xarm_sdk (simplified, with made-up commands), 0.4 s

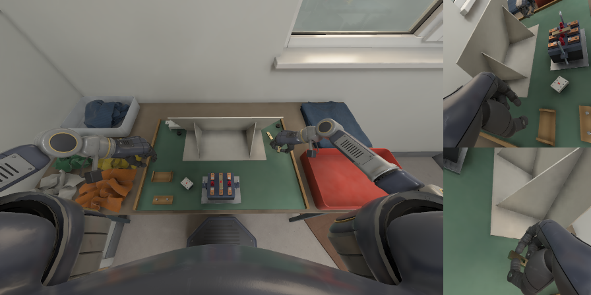R 472 -279 849, 0 0 -100, 45 89 0, 2, tips 18 33 107, 18 58 108, 7 43 68, -10 40 60, -21 40 54. L 340 266 987, 0 0 -100, -57 82 0, 9, tips 15 -29 125, 15 -64 126, 6 -43 74, -10 -41 66, -21 -39 60. Base. Head 0 58. Camera 102 0 1473, 53 0 -85, 0 -100 0
right.set_servo_cartesian([472.1, -278.8, 849.2, 179.8, 0.1, 153.5])
right.set_gripper_position(20)
right.move_thumb(17.7, 33.3, 106.8)
right.move_index(18.5, 57.7, 108.4)
right.move_middle(6.5, 43.3, 67.6)
right.move_ring(-9.7, 40.1, 60.2)
right.move_little(-20.8, 39.9, 54.4)
left.set_servo_cartesian([340.0, 265.7, 987.2, -179.9, -0.1, -145.0])
left.set_gripper_position(82)
left.move_thumb(14.9, -29.4, 124.8)
left.move_index(15.1, -64.2, 125.7)
left.move_middle(5.8, -43.2, 73.8)
left.move_ring(-9.5, -40.7, 66.4)
left.move_little(-20.9, -39.4, 59.6)
base.move(0.0, 0.0, 0.0)
head.move(-0.1, 58.1)

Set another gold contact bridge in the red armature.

right.set_servo_cartesian([409.2, -239.1, 923.6, 179.9, 0.2, 161.5])
right.set_gripper_position(0)
right.move_thumb(18.2, 43.1, 101.9)
right.move_index(20.0, 48.1, 103.2)
right.move_middle(6.5, 43.3, 64.6)
right.move_ring(-9.7, 41.1, 57.2)
right.move_little(-20.8, 39.9, 52.4)
left.set_servo_cartesian([339.6, 265.7, 987.3, -179.9, -0.1, -145.0])
left.set_gripper_position(81)
left.move_thumb(14.9, -29.6, 124.7)
left.move_index(14.9, -64.0, 125.7)
left.move_middle(5.7, -43.3, 74.0)
left.move_little(-20.7, -39.5, 59.7)
base.move(-0.1, 0.0, 0.0)
